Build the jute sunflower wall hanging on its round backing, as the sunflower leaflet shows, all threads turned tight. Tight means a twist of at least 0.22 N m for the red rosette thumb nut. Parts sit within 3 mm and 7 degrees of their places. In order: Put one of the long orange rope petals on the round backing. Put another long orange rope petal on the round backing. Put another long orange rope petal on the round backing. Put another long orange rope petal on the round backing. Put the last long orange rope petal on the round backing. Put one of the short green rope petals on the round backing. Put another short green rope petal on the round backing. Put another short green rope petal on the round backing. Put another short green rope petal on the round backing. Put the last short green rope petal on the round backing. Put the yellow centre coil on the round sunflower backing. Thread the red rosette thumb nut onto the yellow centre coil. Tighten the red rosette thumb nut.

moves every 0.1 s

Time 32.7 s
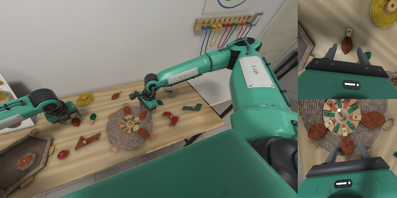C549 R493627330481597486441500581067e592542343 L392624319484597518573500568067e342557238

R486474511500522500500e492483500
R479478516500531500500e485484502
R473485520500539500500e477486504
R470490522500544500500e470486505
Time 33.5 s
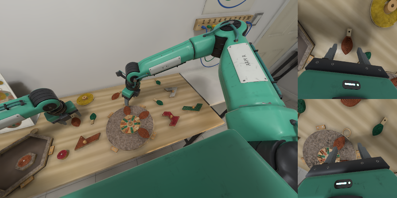C549 R471615346479597510543500590067e569530346 L392624319484597518573500568067e342557238

R465500527500552500500e446495501
R466499527500551500500e444496498
R467499526500551500500
R468500525500549500500
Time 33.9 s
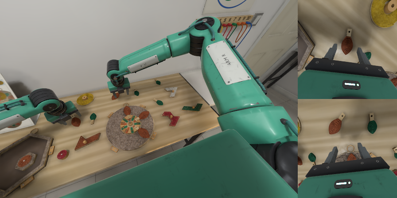C549 R455615359493597523596500528067e547529346 L392624319484597518573500568067e343557238

R470501523500545499500
R474503520500540499500
R480506516501532500500
R485511512501525500500
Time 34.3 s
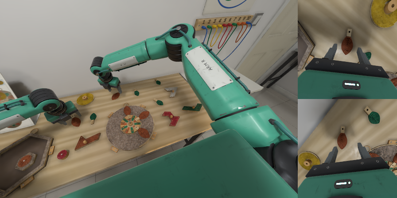C549 R444616368508597523596499470067e528533343 L392624319484597518573500568067e343557238

R490514509501517500500
R493514506500511500500
R497512503500507500500
R499509501
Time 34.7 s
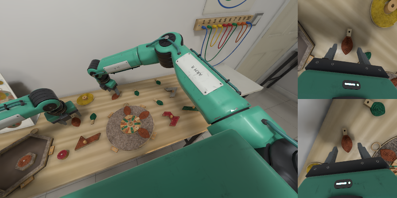C549 R440622371512597521588499452067e521539342 L392624319484597518573500568067e343557238

R501505500501501501500
R501502500
hold
R501499499500500500500
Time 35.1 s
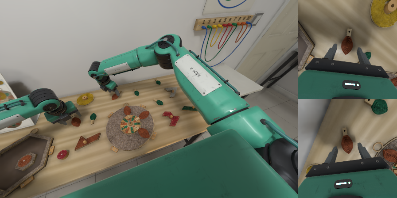C549 R440624371512597521587500451067e520540342 L392624319484597518573500568067e343557238

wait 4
R502499500
hold
hold
hold
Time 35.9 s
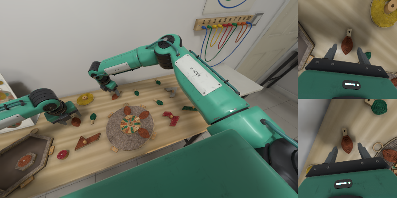C549 R440624372512597521587500451067e521540342 L392624319484597518573500568067e343557238

R501503500
R501508502
R501512502
R501514501
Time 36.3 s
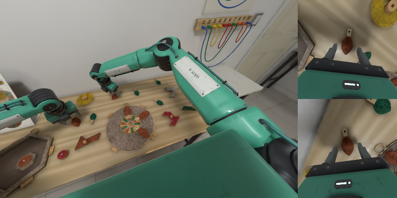C549 R440627372512597521587500451067e520542342 L392624319484597518573500568067e343557238

R501513500
R501509500
R501505500
R501503499
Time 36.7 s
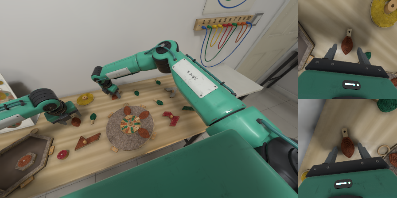C549 R440631373512597521587500451067e519545342 L392624319484597518573500568067e343557238

hold
hold
hold
R502499499500500500471
hold
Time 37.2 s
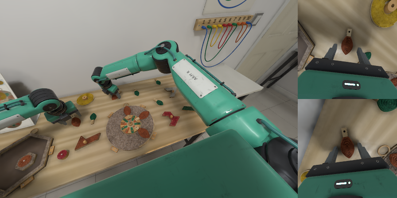C549 R440632373512597521587500451054e519545342 L392624319484597518573500568067e343557238

hold
hold
hold
hold
R501494500
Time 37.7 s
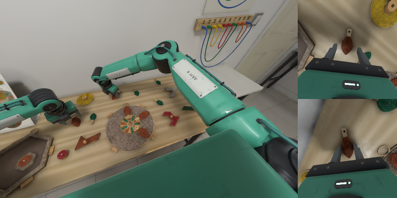C549 R440632373512597521587500451040e519545342 L392624319484597518573500568067e343557238

R501487500
R502478497500499500500
R506471492500498500500
R511468485500497500500e513475501
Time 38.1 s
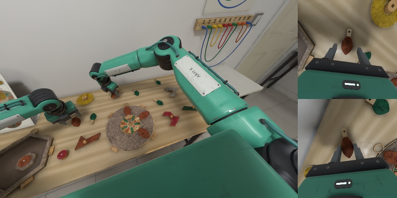C549 R440626372512597521588500452040e521540342 L392624319484597518573500568067e343557238

R517471476500495500500
R521478465500493500500
R526486455500493500500
R528493448499493500500
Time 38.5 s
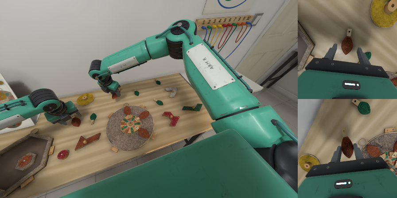C549 R447616361510597523591500459040e531529343 L392624319484597518573500568067e343557238

R528497443499493500500
R527498439499494500500e510484497
R525499437500496500500
R522499436500497500500
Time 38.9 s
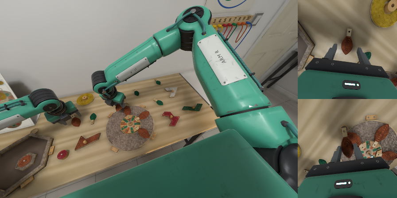C549 R458615337508597523595500468040e537521342 L392624319484597518573500568067e343557238

R520500436
R517501438499499499500
R513502442499499499500
R509505450
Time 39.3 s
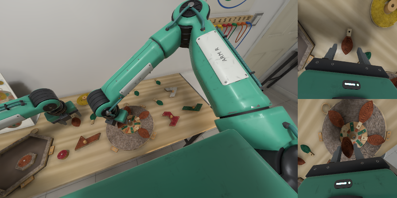C549 R465615311507597524595500470040e531518339 L392624319484597518573500568067e343557238

R506510458e475502492
R505514469
R504517478
R503516486
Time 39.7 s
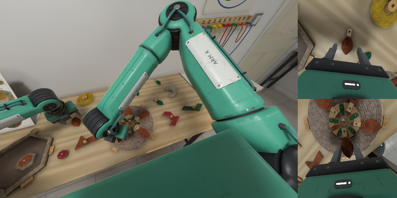C549 R467621295507597523596500470040e522519337 L392624319484597518573500568067e343557239

R502513491
R501508495
R501504498
hold
